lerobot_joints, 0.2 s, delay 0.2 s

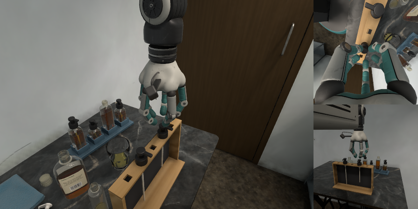R joints -7 31 130 1 19 34, 443 47 253, 0 1 -100, 88 -47 0, 33, tips 0 -24 147, 23 -8 146, 15 20 146, -15 20 146, -24 -8 146. Torso joints 863. Base. Camera 221 346 518, 53 -67 -53, -78 -62 0
{"j1.pos": -6.7, "j2.pos": 30.8, "j3.pos": 130.0, "j4.pos": 1.1, "j5.pos": 19.0, "j6.pos": 34.0, "grip.pos": 21, "thumb_x.pos": 0.0, "thumb_y.pos": -24.5, "thumb_z.pos": 146.9, "index_x.pos": 23.1, "index_y.pos": -7.7, "index_z.pos": 146.4, "middle_x.pos": 14.6, "middle_y.pos": 19.8, "middle_z.pos": 146.5, "ring_x.pos": -14.5, "ring_y.pos": 19.9, "ring_z.pos": 146.1, "little_x.pos": -23.6, "little_y.pos": -7.7, "little_z.pos": 146.4, "t1.pos": 863.2, "forward.pos": 0.0, "left.pos": 0.0, "turn_left.pos": 0.0}

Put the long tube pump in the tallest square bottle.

{"j1.pos": -6.6, "j2.pos": 31.4, "j3.pos": 130.6, "j4.pos": 1.0, "j5.pos": 17.7, "j6.pos": 33.9, "grip.pos": 21, "thumb_x.pos": 0.0, "thumb_y.pos": -24.6, "thumb_z.pos": 146.9, "index_x.pos": 23.9, "index_y.pos": -8.1, "index_z.pos": 146.8, "middle_x.pos": 14.9, "middle_y.pos": 20.0, "middle_z.pos": 146.6, "ring_x.pos": -14.9, "ring_y.pos": 20.1, "ring_z.pos": 146.5, "little_x.pos": -23.1, "little_y.pos": -7.6, "little_z.pos": 146.8, "t1.pos": 863.2, "forward.pos": 0.0, "left.pos": 0.0, "turn_left.pos": 0.0}
